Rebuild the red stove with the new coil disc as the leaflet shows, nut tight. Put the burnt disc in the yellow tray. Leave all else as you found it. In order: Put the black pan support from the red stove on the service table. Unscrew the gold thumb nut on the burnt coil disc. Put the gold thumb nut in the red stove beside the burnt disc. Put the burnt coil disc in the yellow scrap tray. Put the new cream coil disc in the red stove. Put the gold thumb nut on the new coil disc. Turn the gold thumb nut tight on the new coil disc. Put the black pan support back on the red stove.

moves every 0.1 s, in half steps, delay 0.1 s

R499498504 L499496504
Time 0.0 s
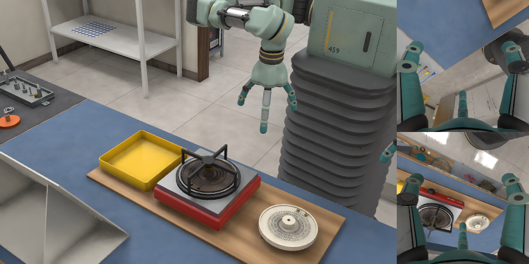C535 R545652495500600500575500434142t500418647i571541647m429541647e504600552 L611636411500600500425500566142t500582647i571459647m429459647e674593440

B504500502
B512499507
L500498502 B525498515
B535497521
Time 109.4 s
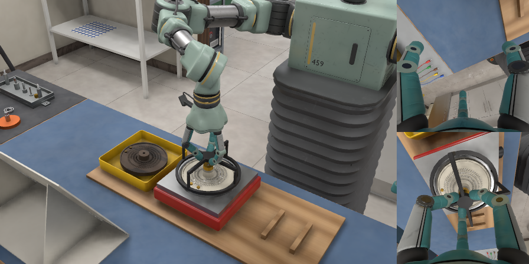C535 R505661460501600501599499514025t500484644i519510645m480510645e483598527 L610636390500600500418500558142t500582647i571459647m429459647e669593425

R500508502
R500510502
R501510504
R501508504
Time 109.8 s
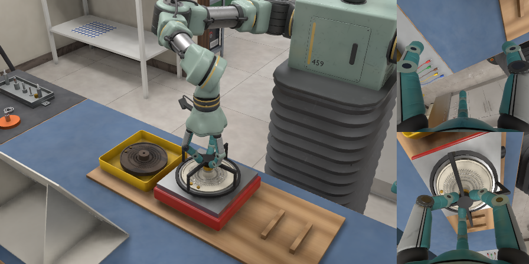C535 R505663460501600501599499514025t500483643i519510645m480510645e483599527 L610636390500600500418500558142t500582647i571459647m429459647e669593425

R499504504
hold
hold
Rt500506497i484494493m516494493
R500494502t500499500i499500500m501500500
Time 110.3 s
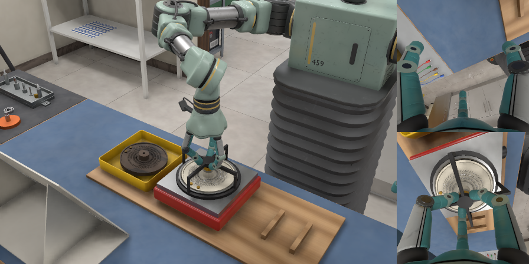C535 R505665460501600500599499514025t500483643i519510645m480510645e483600527 L610636390500600500418500558142t500582647i571459647m429459647e669593425

R499482504t500498500i501501500m499501500
R501464504t500497500i502501500m498501500
R504434509t500497500i502501499m498501499
R512412519t500491501i506504500m494504500
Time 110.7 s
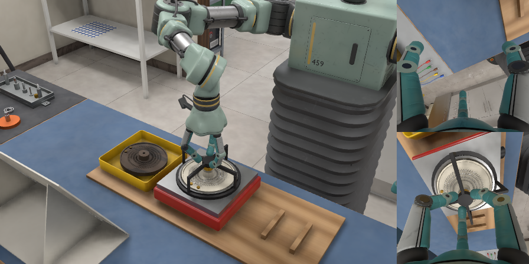C535 R505662460501600500599499514030t500481644i522511646m478511646e483599527 L610636390500600500418500558142t500582647i571459647m429459647e669593425

R531406544t500481502i514509500m486509500
R550412569500500502500t500480502i514509501m487509501
R564428590m490507501
R569440595t500493501
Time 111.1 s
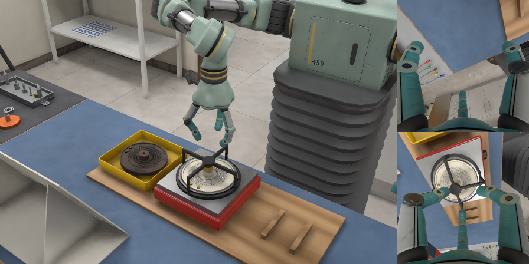C535 R510648467500600500599500514062t500462646i534519646m466519646e483590531 L610636390500600500418500558142t500582647i571459647m429459647e669593425

R558458582500500500500e492472535
R542470559
R523484534t500499500
hold
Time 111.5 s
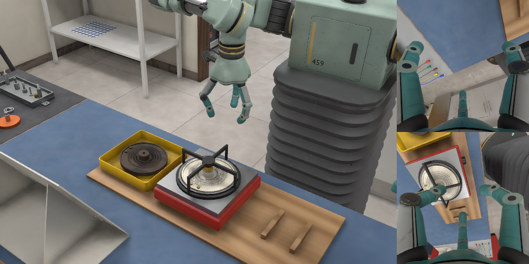C535 R519641479500600499599500514069t500458647i537521647m463521647e481585538 L610636391500600500418500558142t500582647i571459647m429459647e669593425

hold
hold
hold
hold
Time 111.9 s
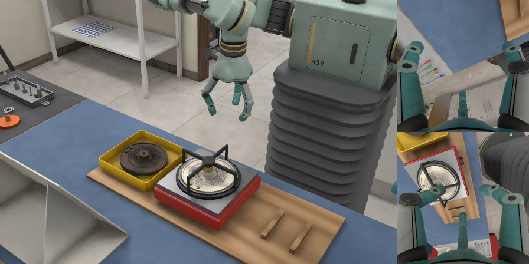C535 R520640480500600500599500514069t500457646i537521647m463521647e481584539 L610636390500600500418500558142t500582647i571459647m429459647e669593425

hold
hold
hold
hold
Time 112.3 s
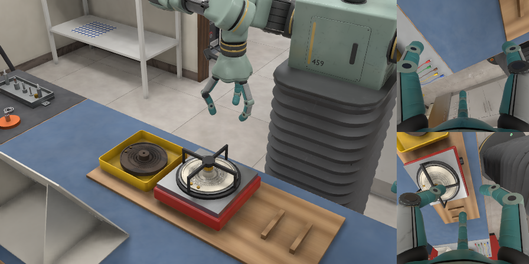C535 R520640480500600500599500514070t500457646i537521647m463521647e481584539 L610636390500600500418500558142t500582647i571459647m429459647e669593425

hold
hold
hold
hold
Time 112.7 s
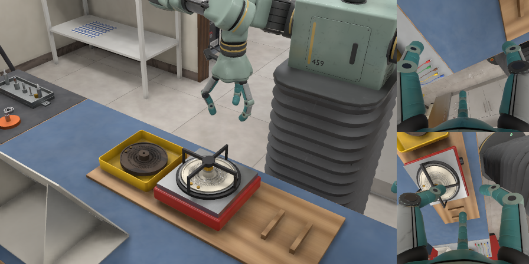C535 R520640480500600500599500514070t500457646i537521647m463521647e481584539 L610636390500600500418500558142t500582647i571459647m429459647e669593425

done
